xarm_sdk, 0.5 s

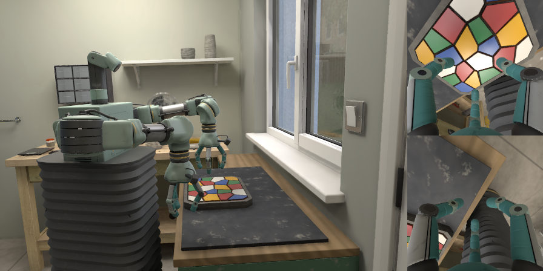R 429 -265 96, 0 0 -100, -98 -21 0, 50, tips 0 -33 146, 29 16 146, -29 16 146. L 456 79 130, 1 0 -100, 8 -100 0, 88, tips 0 52 147, 44 -26 147, -45 -26 147. Base. Camera 677 -1081 456, -20 97 -16, 98 20 -4
right.set_servo_cartesian([429.3, -265.2, 95.8, 180.0, -0.1, -77.9])
right.set_gripper_position(298)
right.move_thumb(0.0, -32.8, 145.9)
right.move_index(28.5, 16.3, 146.4)
right.move_middle(-28.8, 16.2, 146.2)
left.set_servo_cartesian([455.7, 78.6, 130.3, 179.9, -0.3, 4.6])
left.set_gripper_position(524)
left.move_thumb(0.0, 52.0, 146.6)
left.move_index(44.5, -25.6, 146.5)
left.move_middle(-45.1, -25.8, 146.8)
base.move(0.0, 0.0, 0.0)

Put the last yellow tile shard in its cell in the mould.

right.set_servo_cartesian([429.4, -265.1, 95.9, 180.0, -0.2, -77.9])
right.set_gripper_position(296)
right.move_index(28.2, 16.2, 146.3)
right.move_middle(-28.5, 15.9, 146.2)
left.set_servo_cartesian([434.1, 204.6, 137.5, 180.2, -0.1, 4.7])
left.set_gripper_position(528)
left.move_thumb(0.0, 52.2, 146.6)
left.move_index(44.9, -25.7, 146.5)
left.move_middle(-45.4, -26.5, 146.8)
base.move(-0.1, -0.1, 0.0)
